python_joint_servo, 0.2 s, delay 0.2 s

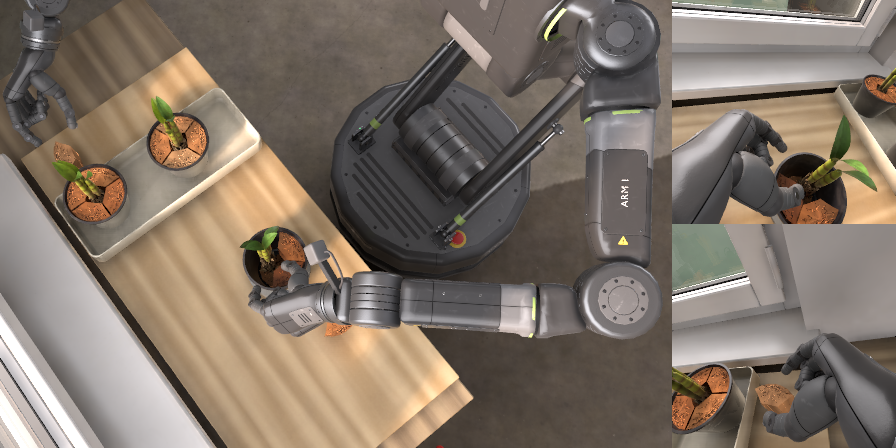R joints 60 39 -48 48 100 -46 14, 679 -303 107, 10 76 -64, 97 -22 -10, 32, tips 15 14 125, 15 79 125, 6 43 74, -10 40 66, -21 39 60. L joints 74 52 -83 95 82 -36 59, 546 134 129, -12 -68 -73, -99 -1 17, 27, tips 15 -18 124, 15 -76 125, 6 -43 74, -10 -40 66, -21 -39 59. Torso joints 288. Base. Camera 617 386 1239, -18 -23 -96, -78 62 0
right.servo_j([1.046, 0.689, -0.833, 0.835, 1.753, -0.807, 0.245])
right.gripper.move(0.032)
right.move_thumb(0.015, 0.014, 0.125)
right.move_index(0.015, 0.079, 0.125)
right.move_middle(0.006, 0.043, 0.074)
right.move_ring(-0.010, 0.040, 0.066)
right.move_little(-0.021, 0.039, 0.060)
left.servo_j([1.293, 0.903, -1.457, 1.659, 1.439, -0.628, 1.037])
left.gripper.move(0.027)
left.move_thumb(0.015, -0.018, 0.124)
left.move_index(0.015, -0.076, 0.125)
left.move_middle(0.006, -0.043, 0.074)
left.move_ring(-0.010, -0.040, 0.066)
left.move_little(-0.021, -0.039, 0.059)
torso.move(0.288)
base.move(0.000, 0.000, 0.000)

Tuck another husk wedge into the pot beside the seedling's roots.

right.servo_j([1.047, 0.687, -0.833, 0.832, 1.753, -0.807, 0.244])
left.servo_j([1.104, 1.013, -1.379, 1.739, 1.593, -0.290, 0.845])
left.move_index(0.015, -0.075, 0.125)
left.move_little(-0.021, -0.039, 0.060)
